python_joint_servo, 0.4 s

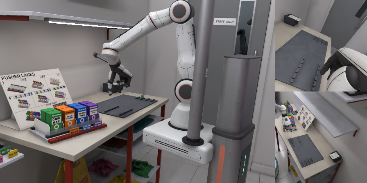R joints -16 4 120 -66 74 108, 549 -11 168, 18 0 -98, 8 -100 1, 40, tips 21 24 176, 21 109 178, 9 62 105, -14 58 93, -30 56 85. Torso joints 541. Base. Camera -496 1086 513, 61 -76 -22, -77 -63 5
arm.servo_j([-0.282, 0.077, 2.098, -1.146, 1.287, 1.893])
arm.gripper.move(0.040)
arm.move_thumb(0.021, 0.024, 0.176)
arm.move_index(0.021, 0.109, 0.178)
arm.move_middle(0.009, 0.062, 0.105)
arm.move_ring(-0.014, 0.058, 0.093)
arm.move_little(-0.030, 0.056, 0.085)
torso.move(0.541)
base.move(0.000, 0.000, 0.000)

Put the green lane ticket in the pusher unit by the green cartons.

arm.servo_j([0.010, 0.135, 2.071, -1.148, 1.023, 1.812])
arm.move_index(0.021, 0.110, 0.178)
arm.move_little(-0.029, 0.055, 0.084)
